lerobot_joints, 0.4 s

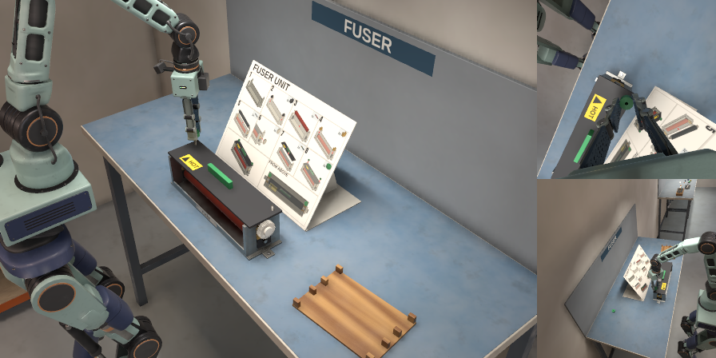R joints -9 13 -16 121 5 47 -145, 417 -41 154, 0 0 -100, 71 70 0, 26. Torso joints 388. Base. Camera -201 -1255 1013, 46 65 -61, 81 -59 -2
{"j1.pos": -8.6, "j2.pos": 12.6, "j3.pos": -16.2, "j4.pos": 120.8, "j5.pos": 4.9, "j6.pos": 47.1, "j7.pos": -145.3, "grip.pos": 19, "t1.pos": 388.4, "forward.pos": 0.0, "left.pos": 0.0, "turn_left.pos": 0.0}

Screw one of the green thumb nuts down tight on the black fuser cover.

{"j1.pos": -8.6, "j2.pos": 12.7, "j3.pos": -16.1, "j4.pos": 121.1, "j5.pos": 4.9, "j6.pos": 46.7, "j7.pos": -145.8, "grip.pos": 13, "t1.pos": 388.4, "forward.pos": 0.1, "left.pos": 0.0, "turn_left.pos": 0.0}
